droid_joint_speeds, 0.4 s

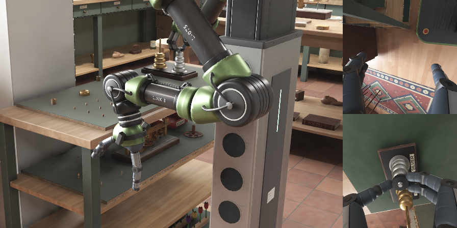R joints 39 43 67 -33 -88 -126, 552 -676 127, 0 2 -100, 14 99 2, 23, tips 0 -21 129, 12 19 130, -12 20 130. L joints -3 -51 143 0 -108 0, 176 215 -8, 39 -2 -92, -92 5 -39, 126, tips 0 75 145, 12 -74 147, -12 -74 147. Torso joints 577. Base. Camera -634 1198 565, 52 -80 -31, -83 -55 3

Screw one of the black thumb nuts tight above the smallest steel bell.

[0.00, 0.00, 0.00, 0.04, 0.01, -0.06, 0.95, 0.000, 0.014, -0.008, 0.000, -0.009, -0.004, 0.000, -0.013, -0.005, 0.00, 0.01, 0.00, 0.00, 0.00, 0.00, 0.00, 0.000, 0.000, 0.000, 0.000, 0.000, 0.000, 0.000, 0.000, 0.000, 0.000, 0.000, 0.000, 0.000]
